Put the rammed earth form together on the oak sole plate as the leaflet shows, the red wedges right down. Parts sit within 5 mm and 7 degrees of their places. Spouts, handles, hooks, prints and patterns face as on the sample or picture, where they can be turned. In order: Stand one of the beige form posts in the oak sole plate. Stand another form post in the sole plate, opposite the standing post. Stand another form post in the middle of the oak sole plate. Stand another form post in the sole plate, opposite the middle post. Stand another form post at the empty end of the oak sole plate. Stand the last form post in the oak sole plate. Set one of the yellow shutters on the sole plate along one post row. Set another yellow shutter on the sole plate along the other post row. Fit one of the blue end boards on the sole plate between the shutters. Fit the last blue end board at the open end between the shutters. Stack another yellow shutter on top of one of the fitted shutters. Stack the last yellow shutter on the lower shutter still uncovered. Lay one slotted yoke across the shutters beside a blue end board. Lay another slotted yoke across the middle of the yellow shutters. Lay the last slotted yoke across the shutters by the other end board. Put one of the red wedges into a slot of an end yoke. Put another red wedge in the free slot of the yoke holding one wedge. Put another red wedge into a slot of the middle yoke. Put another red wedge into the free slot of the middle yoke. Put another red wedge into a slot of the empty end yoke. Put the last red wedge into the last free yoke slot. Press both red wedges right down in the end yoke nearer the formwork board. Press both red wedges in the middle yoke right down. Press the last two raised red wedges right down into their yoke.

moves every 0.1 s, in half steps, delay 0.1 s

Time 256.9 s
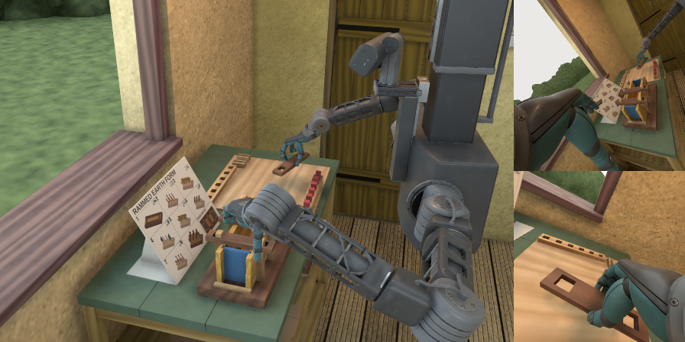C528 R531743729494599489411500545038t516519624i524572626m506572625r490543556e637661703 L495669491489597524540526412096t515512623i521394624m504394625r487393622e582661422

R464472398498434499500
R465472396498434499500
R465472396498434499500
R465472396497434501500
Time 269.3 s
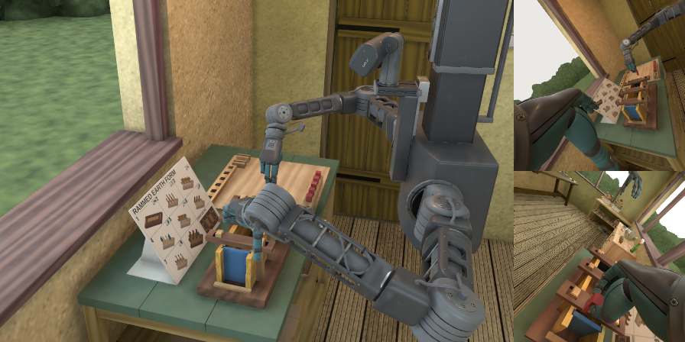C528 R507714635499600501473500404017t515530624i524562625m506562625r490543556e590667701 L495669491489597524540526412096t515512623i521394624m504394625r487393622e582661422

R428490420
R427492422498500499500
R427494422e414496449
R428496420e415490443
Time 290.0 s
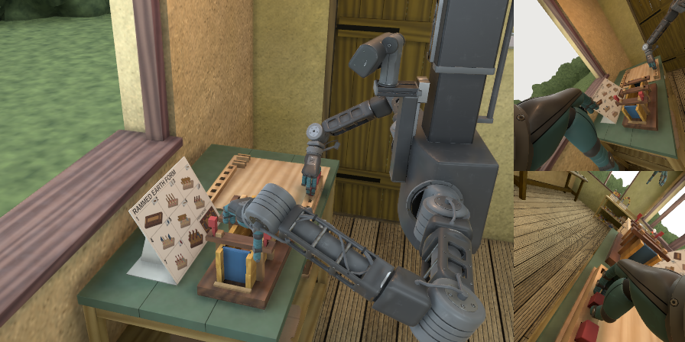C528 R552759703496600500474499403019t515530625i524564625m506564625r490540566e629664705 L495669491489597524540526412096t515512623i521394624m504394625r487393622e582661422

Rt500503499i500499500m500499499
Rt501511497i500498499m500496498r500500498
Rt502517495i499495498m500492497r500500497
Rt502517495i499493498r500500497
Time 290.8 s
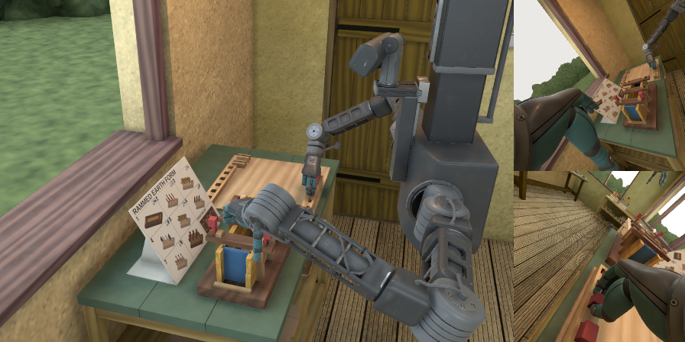C528 R552759703496600500474499403017t515532624i524564625m506564625r490540560e629664705 L495669491489597524540526412096t515512623i521394624m504394625r487393622e582661422

R500498500
R501480498
R501458498r500501498e525494497
R501444498e530492493
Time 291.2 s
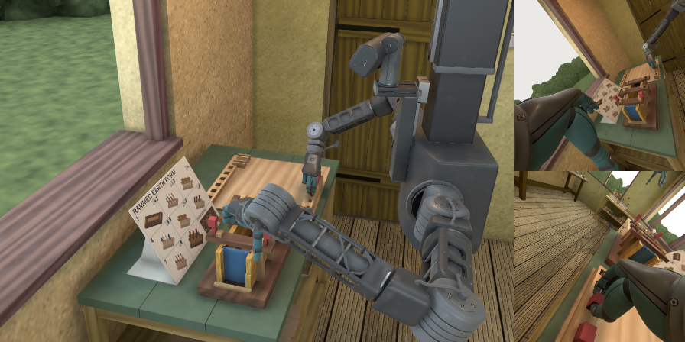C528 R552755702496600501474500403017t515532624i524564625m506564625r490541558e631663705 L495669491489597524540526412096t515512623i521394624m504394625r487393622e582661422

R499438497e528492494
R488428485r499501499
R472416473
R459416457
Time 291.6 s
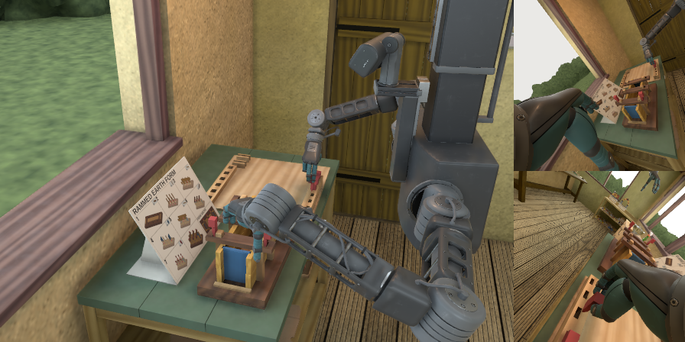C528 R549738698496600501474500403017t515532624i524564625m506564625r489543556e635662704 L495669491489597524540526412096t515512623i521394624m504394625r487393622e582661422

R448424445501502498500
R438436434499502497500
R434446429
R431454427
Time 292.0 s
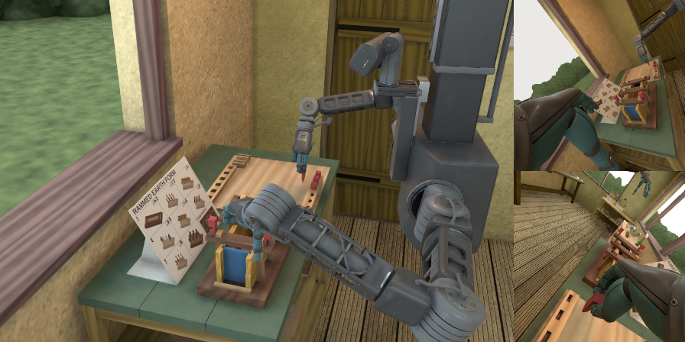C528 R536724684498600501473501404017t515532624i524564625m506564625r489543556e629663705 L495669491489597524540526412096t515512623i521394624m504394625r487393622e582661422

R427460424
R426468423498500499500
R426472423
R427476422
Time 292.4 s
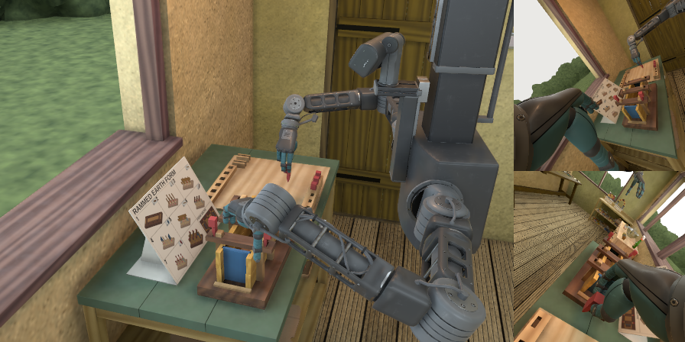C528 R521718668499600501473501404017t515532624i524564625m506564625r489543556e614666706 L495669491489597524540526412096t515512623i521394624m504394625r487393622e582661422

R425478421498502499500
R425482421e414508490
R423484420e411502483
R423486420
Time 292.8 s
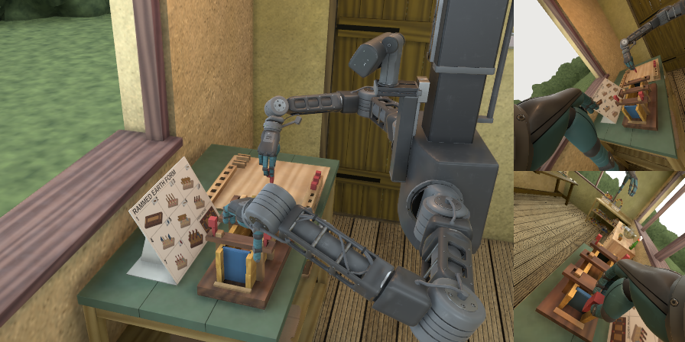C528 R505714651500600501473501404017t515532624i524564625m506564625r489543556e596668703 L495669491489597524540526412096t515512623i521394624m504394625r487393622e582661422

R423490420
R426494419498500499500
R426496419
R423498420500502500500
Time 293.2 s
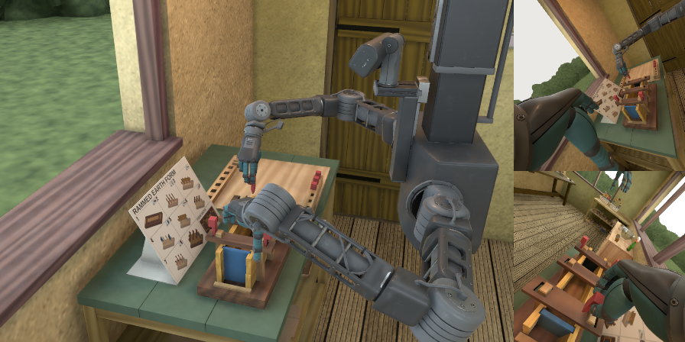C528 R489713633501600500473500404017t515532624i524564625m506564625r489543556e576669695 L495669491489597524540526412096t515512623i521394624m504394625r487393622e582661422

R425500421500502500500e414496445
R432504428
R442508439
R457512456
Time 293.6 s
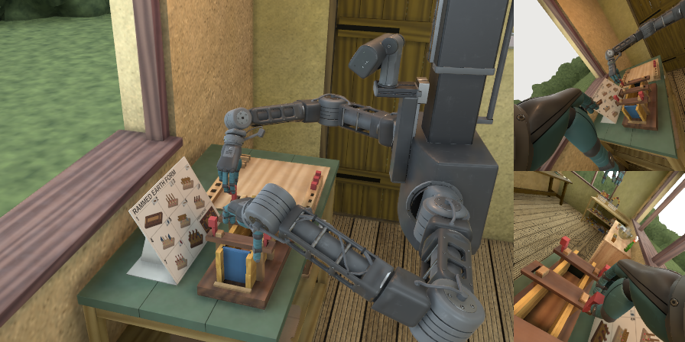C528 R476714619501600500472501404017t515532624i524564625m506564625r489543556e560669683 L495669491489597524540526412096t515512623i521394624m504394625r487393622e582662423

R474512471
R489508488
hold
hold
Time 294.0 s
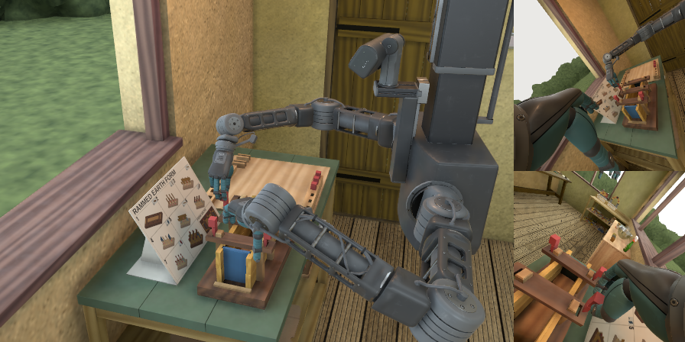C528 R473715616501600500472501404017t515532624i524564625m506564625r489543556e557670680 L495669491489597524540526412096t515512623i521394624m504394625r487393622e582662423

hold
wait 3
R503514499498498499500
R506526499497498498500
R506530499
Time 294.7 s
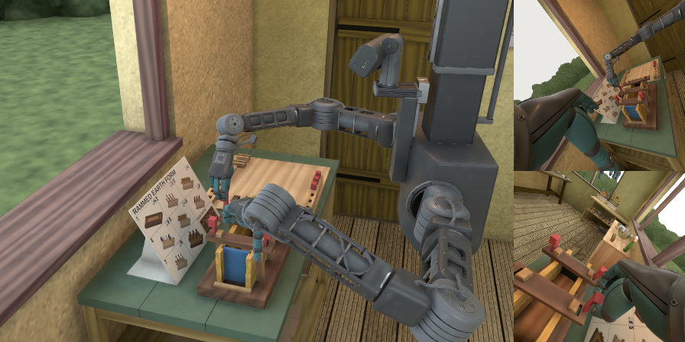C528 R474717616501600500473500404017t515532624i524564625m506564625r489543556e557672680 L495669491489597524540526412096t515512623i521394624m504394625r487393622e582662423

R504522500
R503520499
R500516500
hold
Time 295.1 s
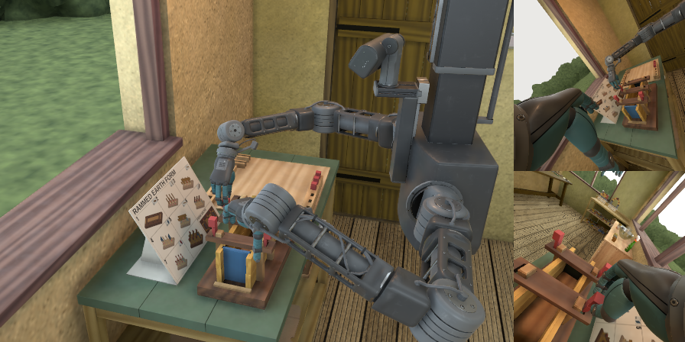C528 R475722616502600499473499404017t515532624i524564625m506564625r489543556e558674680 L495669491489597524540526412096t515512623i521394624m504394625r487393622e582662423

R500502500
R500500500
hold
hold
Rt500507498i499496499m500496499
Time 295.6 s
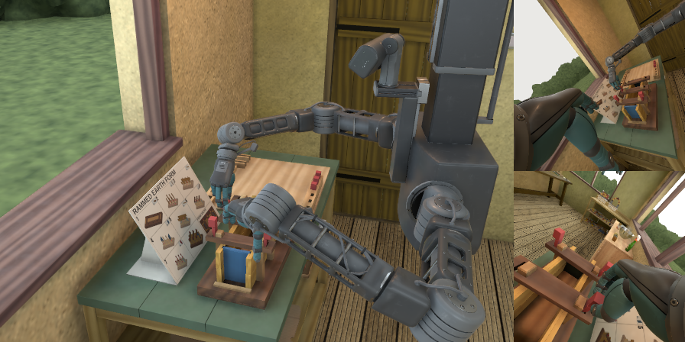C528 R475722616501600499473499404017t515532624i524564625m506564625r489543556e558674680 L495669491489597524540526412096t515512623i521394624m504394625r487393622e582662423

Rt501500500i500499500m500499500
Rt500498500i500502500m500502500
Rt500496500i500504500m500504500
Rt500494500i500507500m500507500r500499502
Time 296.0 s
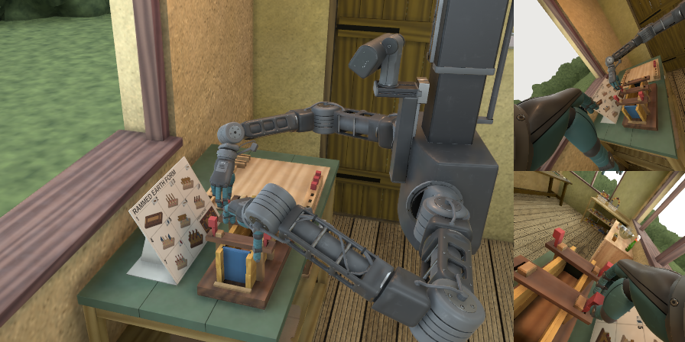C528 R475722616501600499473499404022t515529624i524566625m506566625r489543556e558674680 L495669491489597524540526412096t515512623i521394624m504394625r487393622e582662423

Rt500494500i500505500m500505500r501498506
Rr501497507
Rr500499506
R500490500r500500504
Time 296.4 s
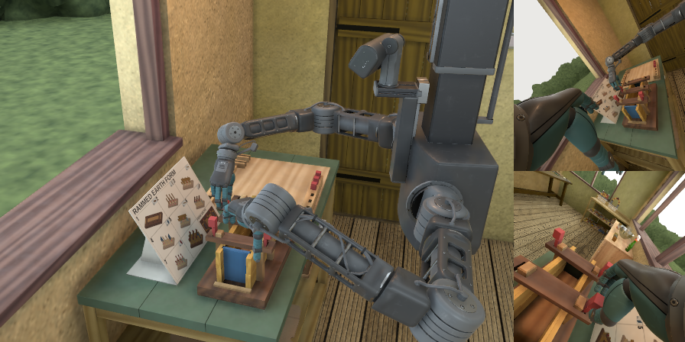C528 R475722616501600499473499404033t515523624i524571625m506571625r490540564e558674680 L495669491489597524540526412096t515512623i521394624m504394625r487393622e582662423

R500472500r500500503
R500456500e496476500
R500450500
R500456500
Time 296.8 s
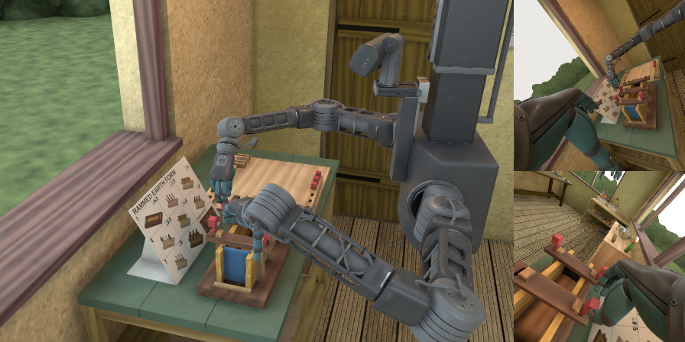C528 R474715616501600499473499404033t515523624i524571625m506571625r490540566e557670680 L495669491489596524540526412096t515512623i521394624m504394625r487393622e582661422

R500466500
R500478500
hold
hold
